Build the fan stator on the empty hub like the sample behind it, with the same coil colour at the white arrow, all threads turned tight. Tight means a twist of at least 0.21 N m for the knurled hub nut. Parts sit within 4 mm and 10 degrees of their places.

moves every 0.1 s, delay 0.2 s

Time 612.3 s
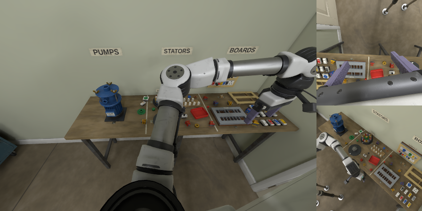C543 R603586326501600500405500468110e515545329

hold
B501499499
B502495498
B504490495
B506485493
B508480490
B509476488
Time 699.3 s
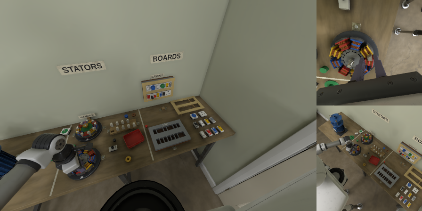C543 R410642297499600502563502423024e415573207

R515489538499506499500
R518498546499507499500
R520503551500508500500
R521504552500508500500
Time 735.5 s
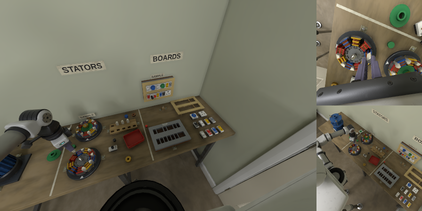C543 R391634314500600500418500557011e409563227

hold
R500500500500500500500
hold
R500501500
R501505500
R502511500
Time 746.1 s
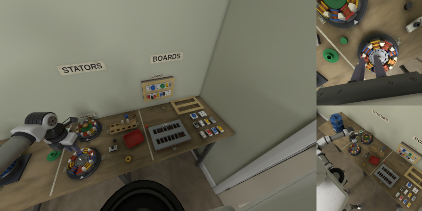C543 R399634318498600502599502487024e408570228

R535504547500528499500
R535503547500528500500e499506550
R535503547500528500500e502506551
R535503546499528499500e505506550
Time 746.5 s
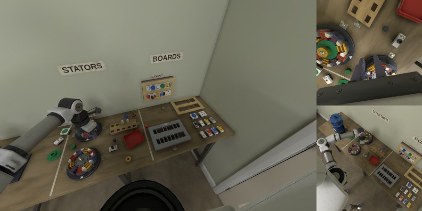C543 R412635336499600501588502452024e406571243

R535504546499528499500
R534505545500527500500
R532506542500525500500
R526509535500521500500
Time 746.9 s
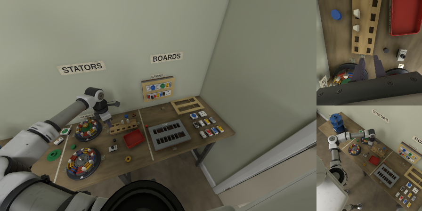C543 R427637357500600500560500420024e408574266

R519511526500516500500
R511511515500509500500
R505509506501504500500
R501505502
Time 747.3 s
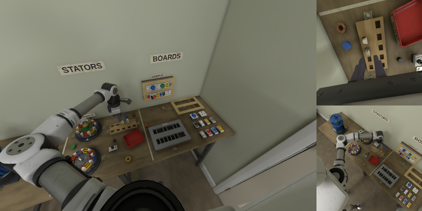C543 R437641371500600499534499406024e413576283

R500501501500500500500
R500500500
hold
hold
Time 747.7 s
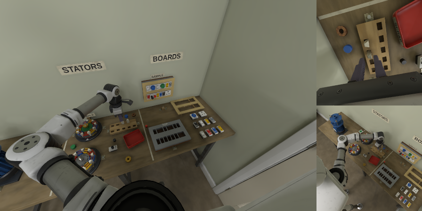C543 R438643372500600500533500406024e414577285

hold
R500506500
R500512500
R500514501
R500512500
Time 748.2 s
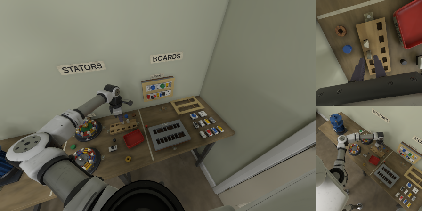C543 R438645372500600500533500406024e414578285

hold
R500502500
hold
hold
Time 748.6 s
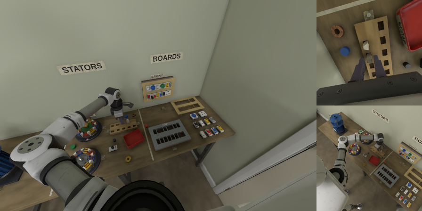C543 R438649372500600500533500406024e414580285

R500500500500500500476
hold
hold
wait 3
R500498500
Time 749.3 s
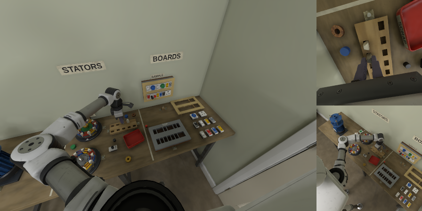C543 R438649372500600500533500406011e414580285

R500493500
R500485500
R499475497500501500500
R496468494500502500500
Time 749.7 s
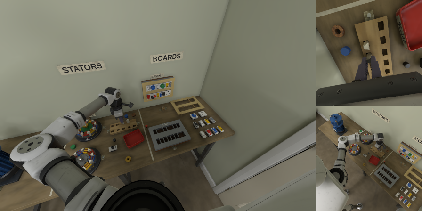C543 R438647372500600500533500406011e414579285

R490467485500506500500
R484472475500510500500
R478481464500514500500
R473491455499518500500
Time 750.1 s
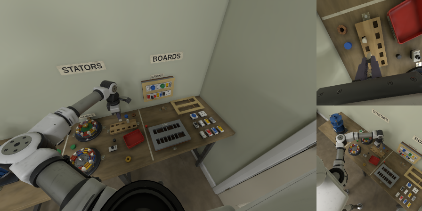C543 R435633367500600500526500404011e411571278

R470496451499520499500e487502447
R469498450499520499500e490505445
R469499450500520500500
R469499450500520500500
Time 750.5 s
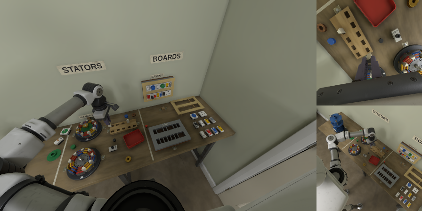C543 R425629350500600500503500400011e407570261

R469499449499520500500
R469498449499521500500
R469498449499521500500
R469499450500520500500
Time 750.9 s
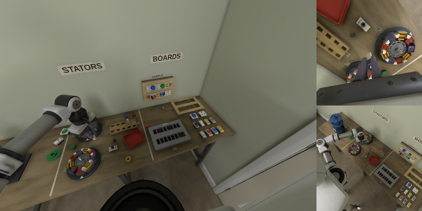C543 R412629328500600501473501404011e406571237

R472503455500519500500
R476507461500516500500
R482512471499512500500
R488515481499508500500
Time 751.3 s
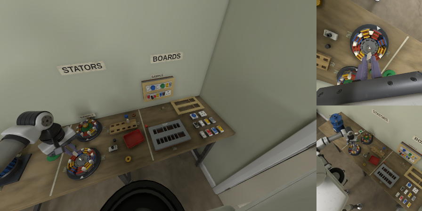C543 R399629306500600501445501416011e411572216

R494515490
R498512497500501500500
R500507500
hold
